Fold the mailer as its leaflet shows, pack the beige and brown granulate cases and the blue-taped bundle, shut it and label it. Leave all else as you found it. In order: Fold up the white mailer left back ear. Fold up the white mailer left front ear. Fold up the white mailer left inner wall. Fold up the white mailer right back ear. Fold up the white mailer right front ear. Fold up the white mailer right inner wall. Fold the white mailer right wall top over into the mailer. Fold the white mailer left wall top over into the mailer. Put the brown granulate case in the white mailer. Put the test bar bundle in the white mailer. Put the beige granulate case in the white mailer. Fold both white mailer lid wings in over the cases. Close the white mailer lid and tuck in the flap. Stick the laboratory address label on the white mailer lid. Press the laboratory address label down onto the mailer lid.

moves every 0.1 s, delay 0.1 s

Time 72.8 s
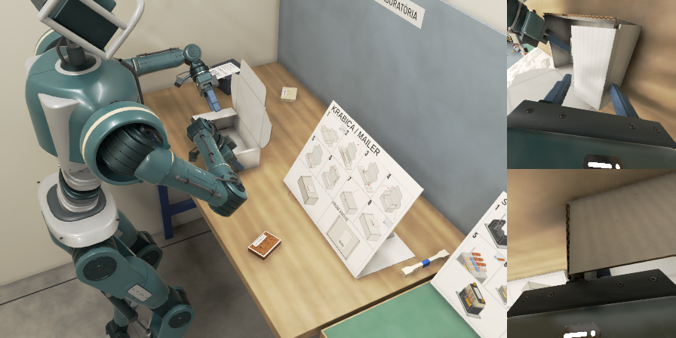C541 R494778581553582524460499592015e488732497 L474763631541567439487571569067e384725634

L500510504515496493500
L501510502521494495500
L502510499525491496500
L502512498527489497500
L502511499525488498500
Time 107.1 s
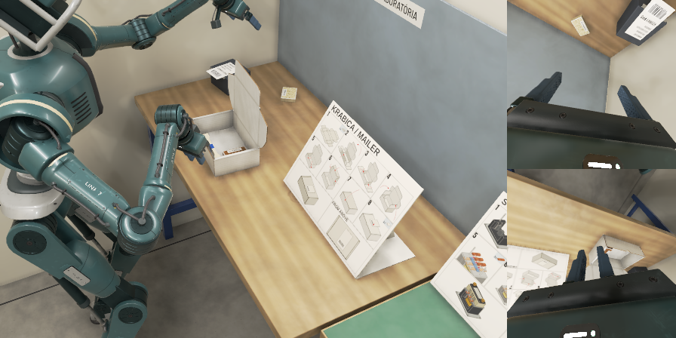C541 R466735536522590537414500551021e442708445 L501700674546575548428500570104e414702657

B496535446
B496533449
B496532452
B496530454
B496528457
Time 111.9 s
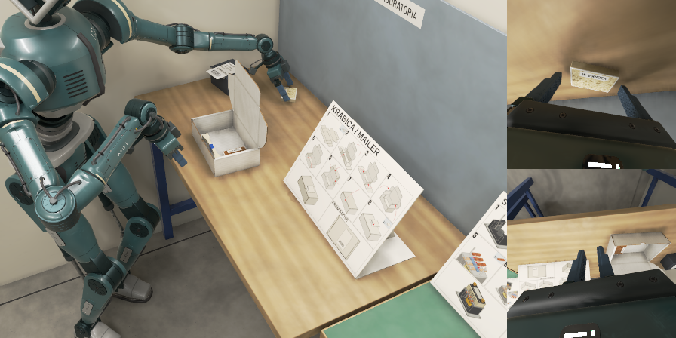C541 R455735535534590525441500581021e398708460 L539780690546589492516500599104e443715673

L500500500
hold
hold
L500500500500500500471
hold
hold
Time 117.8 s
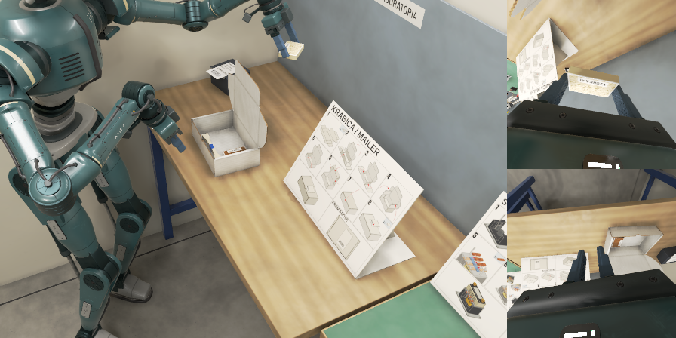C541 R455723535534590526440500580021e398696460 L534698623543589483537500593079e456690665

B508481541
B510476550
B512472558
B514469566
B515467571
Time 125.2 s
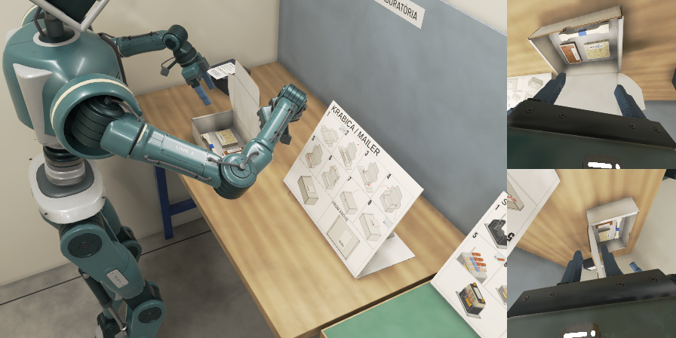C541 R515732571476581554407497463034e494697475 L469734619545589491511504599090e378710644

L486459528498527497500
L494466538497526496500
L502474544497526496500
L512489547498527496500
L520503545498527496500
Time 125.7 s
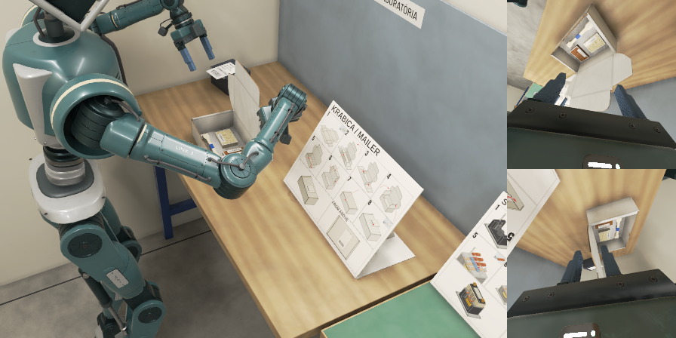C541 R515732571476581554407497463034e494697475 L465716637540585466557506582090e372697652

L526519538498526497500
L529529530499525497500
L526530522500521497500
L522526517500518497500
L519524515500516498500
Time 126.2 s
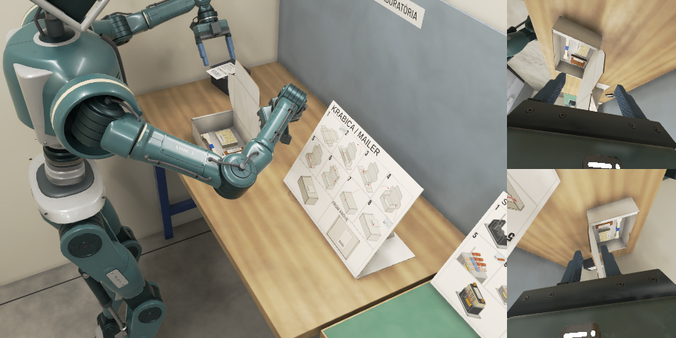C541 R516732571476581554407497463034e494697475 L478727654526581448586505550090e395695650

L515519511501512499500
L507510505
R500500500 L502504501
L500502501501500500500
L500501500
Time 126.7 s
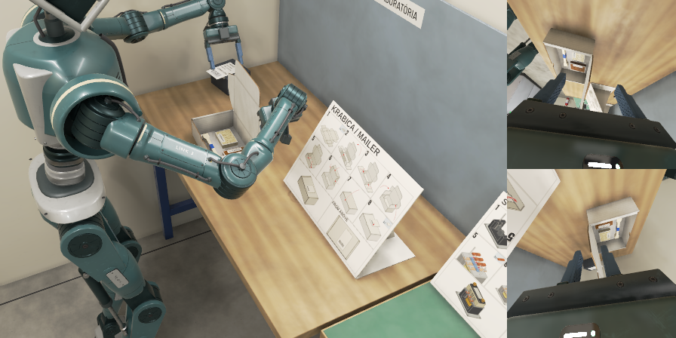C541 R515732571476581554407497463034e494697475 L482733657519581445593503537090e409690645

hold
L500500500
R499503503 L500504498500500499460
R497510507500500499500 L499510492500500499460
R495516510 L500516488501499499460
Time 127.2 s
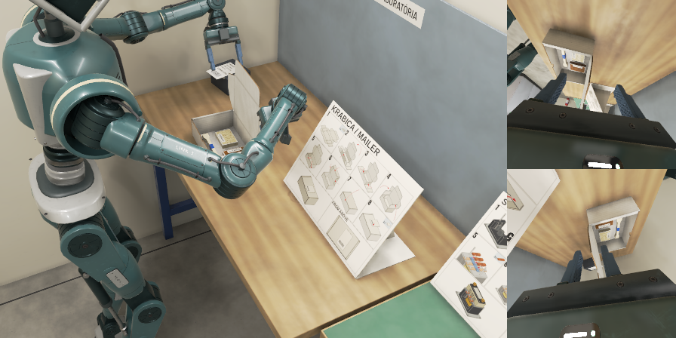C541 R515733572476581554407497463034e494697476 L482734656520581445593503537083e409691645

R494517511500500498500 L502518488501499498460
R495517511501500498500 L504517488500500498464
R496518512 L505517488500500498500
R497514509500499499500 L504514490
hold
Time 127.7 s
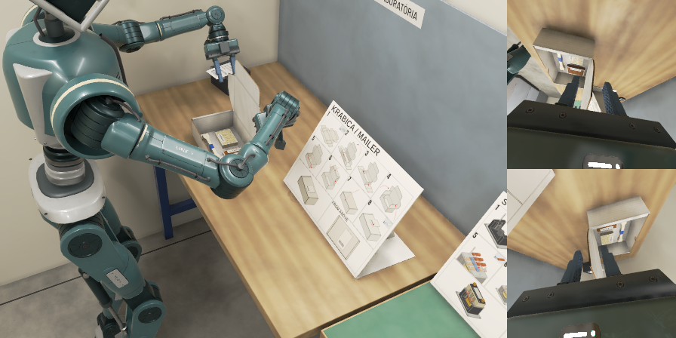C541 R513742578478581554407499463034e492701480 L484743650523581446593500538038e406698644

R499501501
hold
R500500500
R500500500500501500466 L500500501500500500466
hold
hold
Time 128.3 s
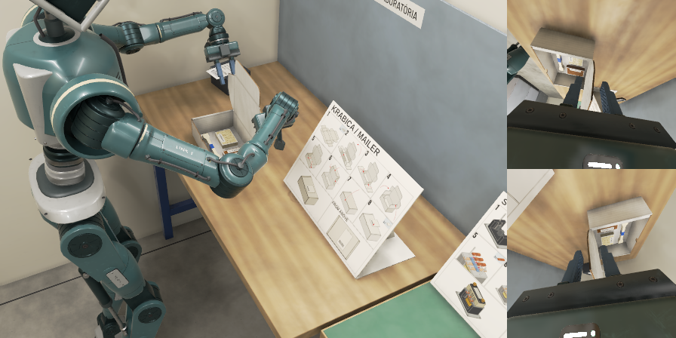C541 R512743578478581554407500462028e492701481 L484744649523581446593499538033e405699643

hold
hold
hold
hold
hold
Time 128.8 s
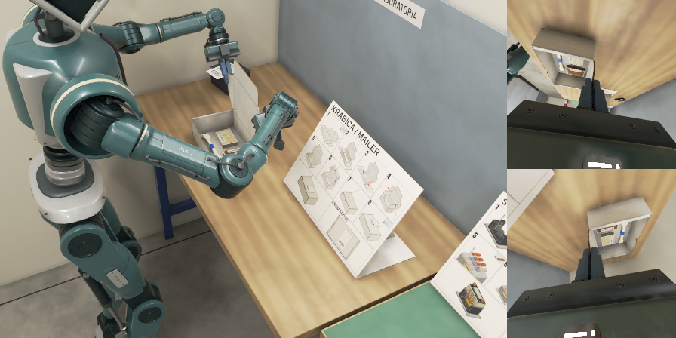C541 R512743578478581554407500463002e492701481 L484744649522581446593500538002e406699643

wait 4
L501501499
hold
hold
R495500499500513500500 L496501497500486500500
R490500498501526500500 L491501494500473500500
R486500498501532500500 L488501491500467499500
R486500500501533500500 L489501491500467500500
R487501502500533501500 L491501490500467500500
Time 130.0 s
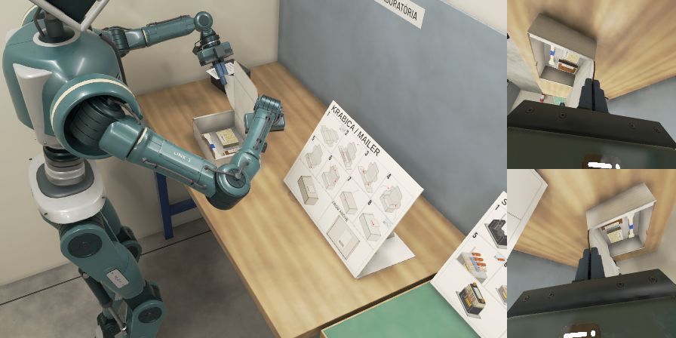C541 R509743577496581559400501492002e490704473 L481744648539581456576499565002e390706645

R487501503500533501500 L492501489499468500500
R487501505500533501500 L493501488499468500500
R488501506500532501500 L495501487499468500500
R489501508500532501500 L497501487499467501500
R490501509500532500500 L498502487499468501500
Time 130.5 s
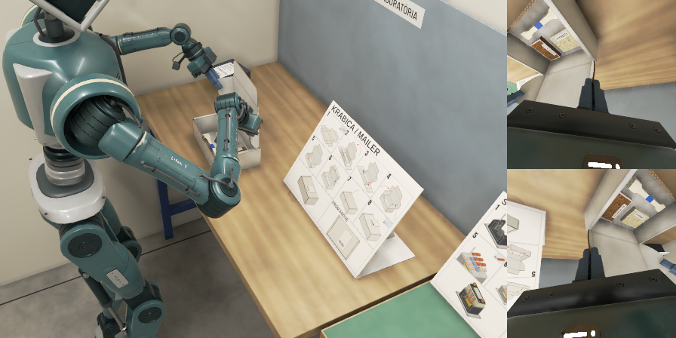C541 R502743579531580551414501551002e484713477 L477744642558580486526498597002e371710644

R491501510501533500500e485513539 L500502487499468500500
R492501511501533500500e484509542 L501502487499467500500
R494501512501533501500e482506545 L503502488498467500500
R494502510501530499500e481504541 L503502489499470499500
R491506504504519491500e484508518 L497507492502481491500
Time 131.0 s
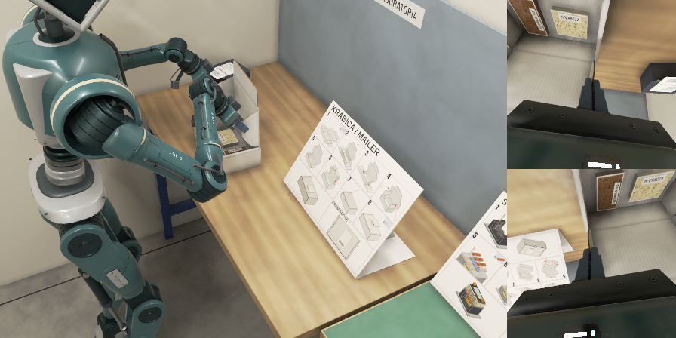C541 R498743584555580526458500591002e475719498 L477744635557580521466499594002e375720635

R487511497507507482500e488513494 L490511494506493482500
R485514493509501478500e490514483 L485514495508498478500
R486515493508499478500e490513484 L485515496509499478500
R488517494508499477500e490511487 L487516497509500478500
R489517494508498477500e490510490 L489516499510501478500
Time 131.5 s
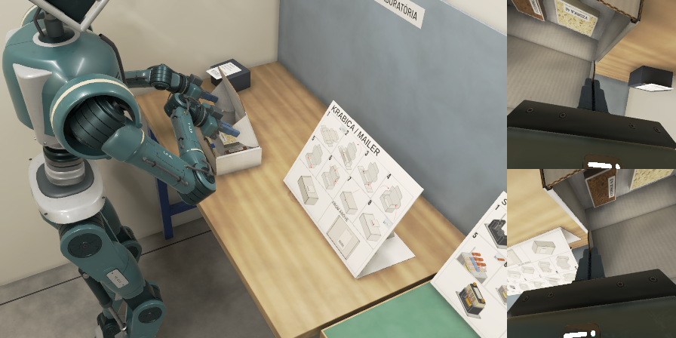C541 R492748584579556525473495596002e468724498 L473749631574556538452504587002e359727624

R491517493506496477500e493507491 L490515500512504480500
R493517493503494478500 L491513502513506482500e478517436
R496513495501495484500 L493512502510505488500e490516438
R499507497501498493500 L495507500e498508465
L499502500e500501491
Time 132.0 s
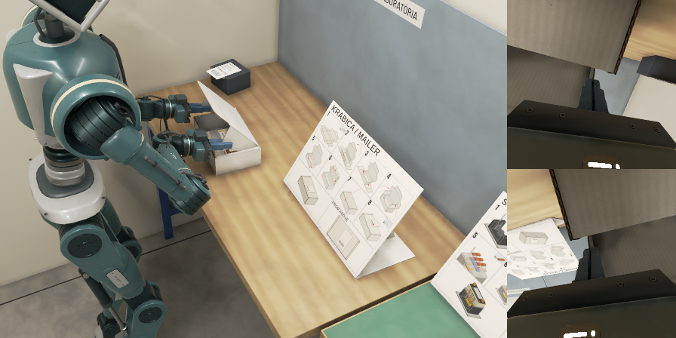C541 R487756581591521536463498593002e466728493 L468757630590520538461502592002e345734597

R501500499500501499500 Le500499502
hold
R501500499500501499540
R500500499501501499540
R500500499501501499540
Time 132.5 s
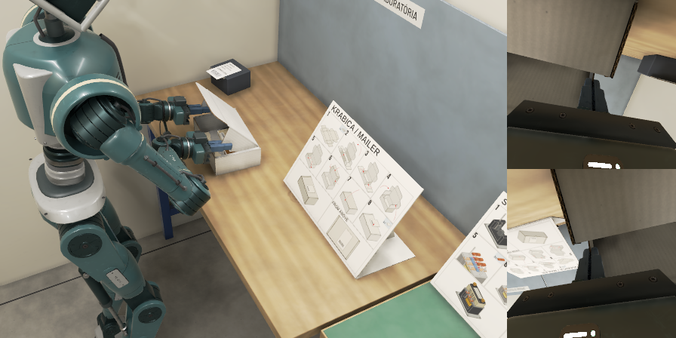C541 R487757581591520537463499593004e465728493 L467758630591519538461501592002e345735595

R499500500500500500540
R499500500500500500540
R499499500500500500540
R498499500500500500540
R486497495500500500540
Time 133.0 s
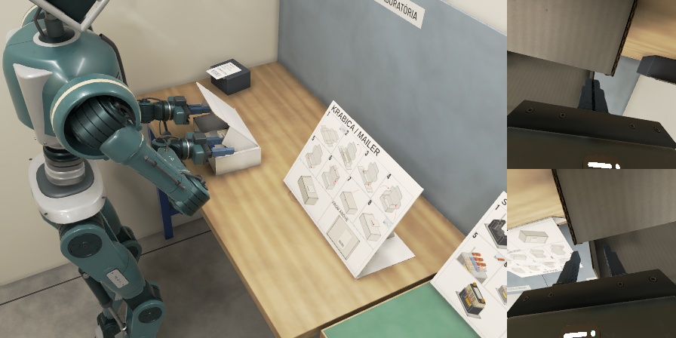C541 R487757580591519536463499593049e465728493 L467758630590520538461501592002e345734596

R467493487500500500540
R463487489496494504537
R474480498491485510500e515493485
R486475506487479513500e529483485
R491474509486477514500e532479487
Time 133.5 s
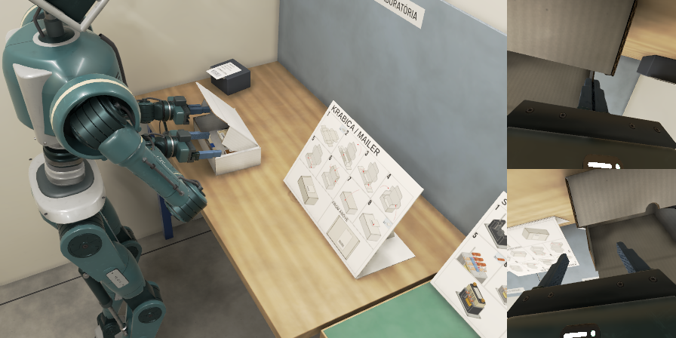C541 R474751577586528544454501589094e465729488 L467758630590520538461501592002e345734596

R495473511486476514500e532475490
R499473512487476514500e532471493
R503473513488477513500e532467495
R506474514489477513500e532463497
R507476515489476512500
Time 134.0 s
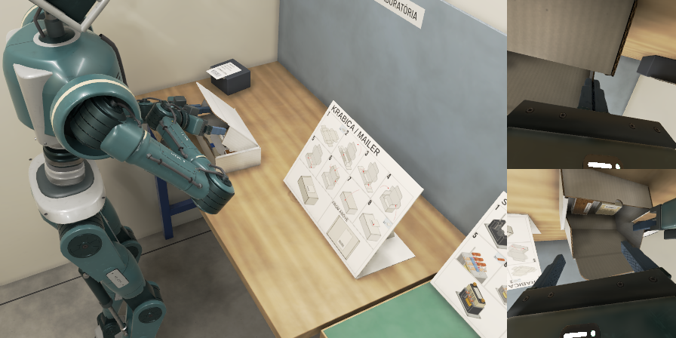C541 R472737582551559563420505560104e482715484 L467758630590520538461501592002e345734596

R508476515489476512500
R509477515489476511500
R510477515489476510500
R511480517490476509500
R512484519490476508500
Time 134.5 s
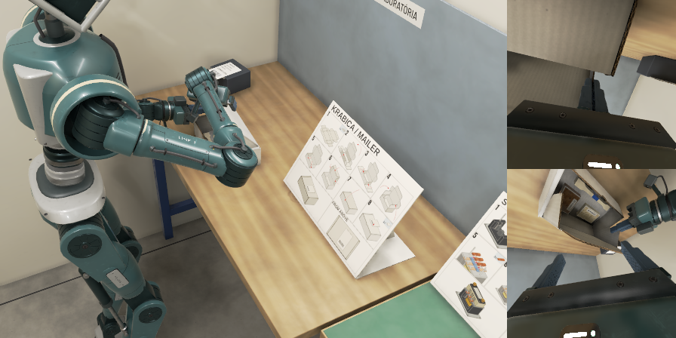C541 R477724590509578562402496520104e495694486 L467758630590520538461501592002e345735597

R513495519490476507500
R513508517490476506500
R512519515490477505500
R512523513489477504500
R504522507492482503500
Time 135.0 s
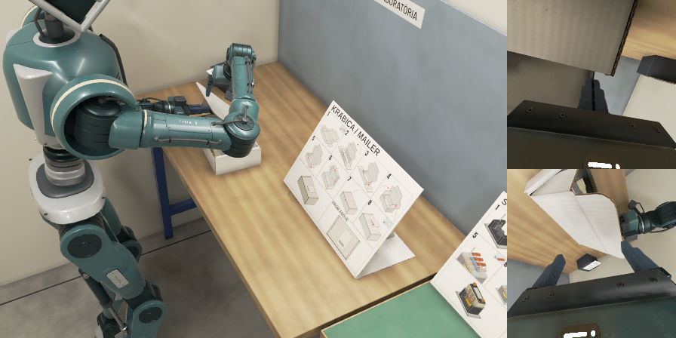C541 R484724600476587544404483480104e495686501 L467758630590520538461501592002e345735597

R494516499
R488515494
R488516494500500499500
R490520495
R492523497
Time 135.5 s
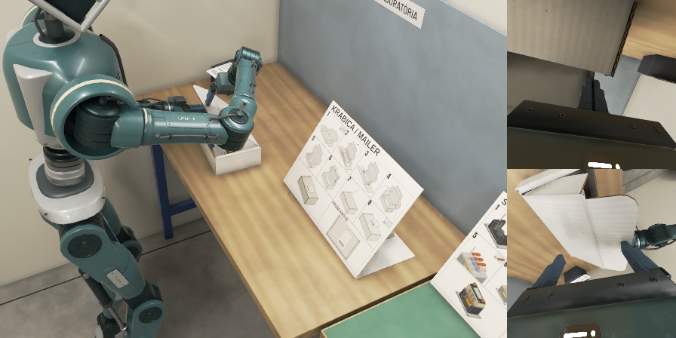C541 R481733600467588533408479466103e492688507 L467757630591519538461501592002e345735595

R496526498499500501500
R501527500498500503500
R506528501497500504500
R510526502497500506500
R512523503497501507500
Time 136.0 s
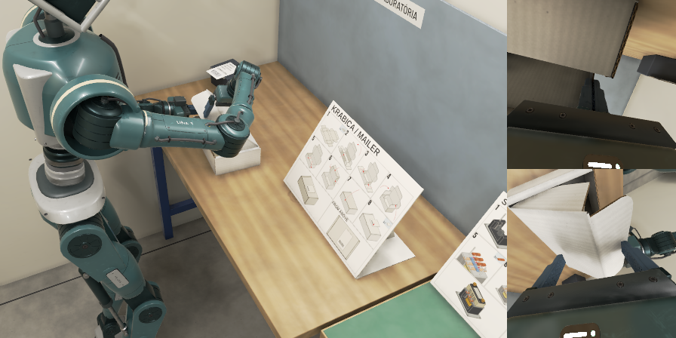C541 R480744600462587531410473466104e489694509 L467758630591519538461501592002e345735595

R513520503497501508500
R510514502497500506500
R506509500498500503500
hold
hold
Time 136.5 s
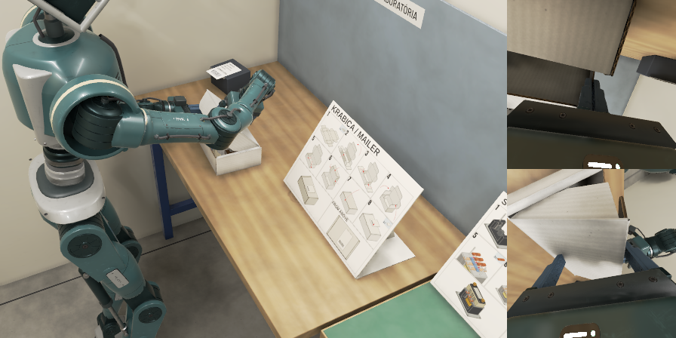C541 R484750602452583527414461467104e484695517 L467758630590520538461501592002e345735597

hold
R501506499499501500492 L500499500500500499512
hold
hold
R499504498499500500500
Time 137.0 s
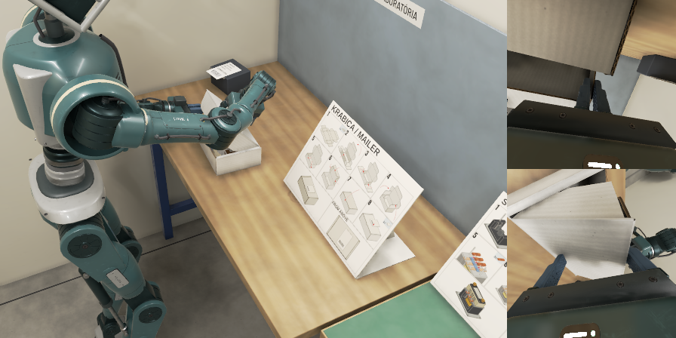C541 R485751602452583528414461467098e484695517 L467757630590519538461501592012e345735596

hold
L487498495
L467494486
R500507498500500497500 L460487489499500503500
R499511498502499491500e505503488 L467480502497501508500e464469541
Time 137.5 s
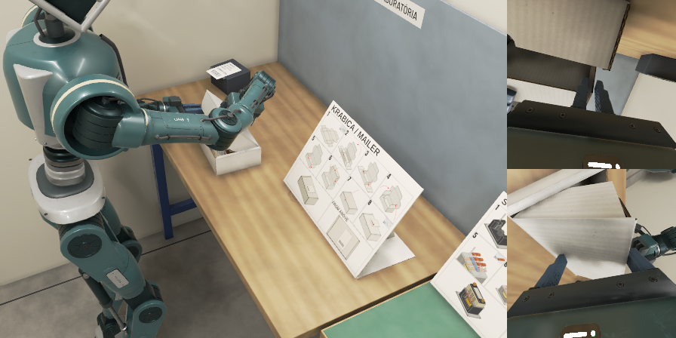C541 R485751602452583528414462467097e484695517 L461756627590519538461502592014e339733591

R498515498504498486500e508504482 L482476509495503511500e479465567
R498517497505498484500 L501472503494503513500e502469575
R497518496506500483500 L517473494493503514500e526479569
R498518497506500485500 L528488489493503516500
R499517497504500487500 L533506488493503516500
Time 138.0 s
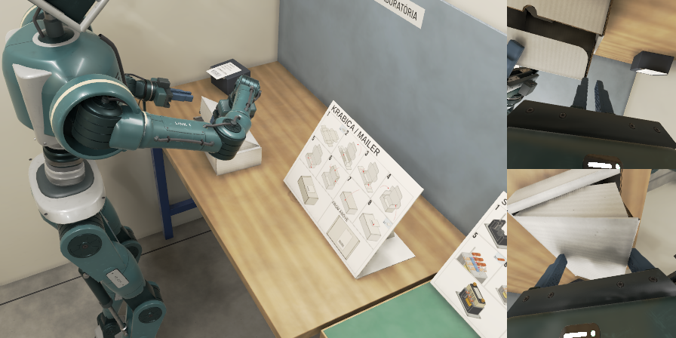C541 R483756601473590535408486463097e488697508 L455743628586539532464503593014e333718621

R499515498503500489500 L533522490493503515500
R499513497503500492500 L526530491494503513500
R496509496501500496500 L512528494497502508500
R495505495 L500521496
R495503496 L495513498
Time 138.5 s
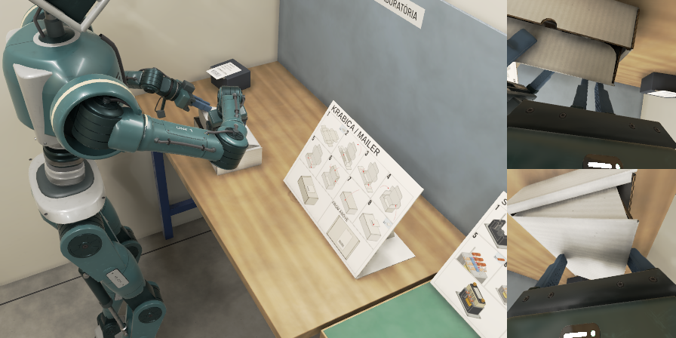C541 R481760601490590542408507463098e489699503 L468752623575561524467504594014e354723629

hold
hold
hold
hold
R495497497 L498510500
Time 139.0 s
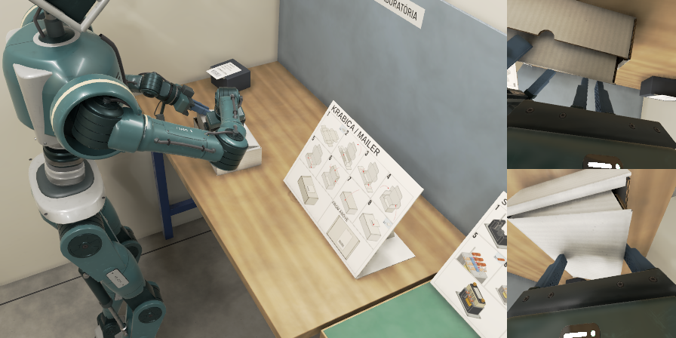C541 R480761600490590541408507462097e489699503 L467755622575561524467504594014e353723628

R489491494 L497519500
R488474490 L497524499
R490461487 L498522499
R495471490 L499514499
R498489496
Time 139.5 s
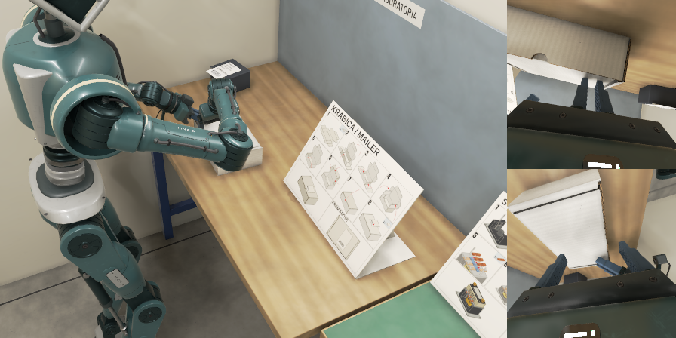C541 R475750595490590541407506463096e492696498 L467764622575561524467504594014e352725625

hold
hold
hold
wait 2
L499486501499500501524
L499471504502500500500
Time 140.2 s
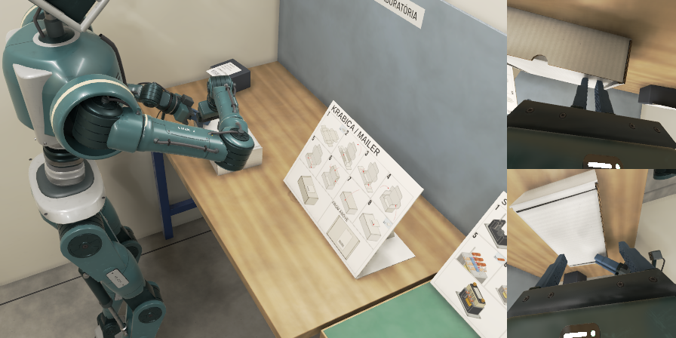C541 R475749594489591541407506463096e493695498 L466764622575561524467504594014e352725624

L500467519516502498500
L498477534531504497500e494490510
L497486545538503498500e492491508
L496491548538501500500
L496492549535500503500
